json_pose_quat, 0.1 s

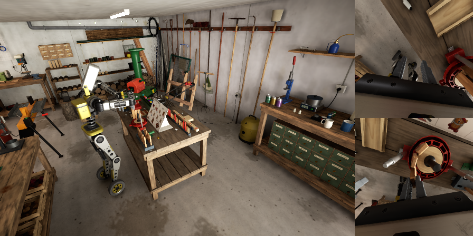R 471 -38 983, 0 0 -100, 24 -97 0, 11. L 421 169 914, -1 0 -100, 46 -89 0, 38. Base. Camera -452 -1819 1878, 60 64 -48, 71 -70 -5
{"right": {"position": [0.471, -0.038, 0.983], "rotation": [0.000, -0.993, -0.120, -0.001], "gripper": 0.011}, "left": {"position": [0.421, 0.169, 0.914], "rotation": [0.000, 0.971, 0.239, -0.003], "gripper": 0.038}, "base": [0.000, 0.000, 0.000]}

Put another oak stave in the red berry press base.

{"right": {"position": [0.469, -0.038, 0.975], "rotation": [0.004, -0.993, -0.119, -0.004], "gripper": 0.000}}
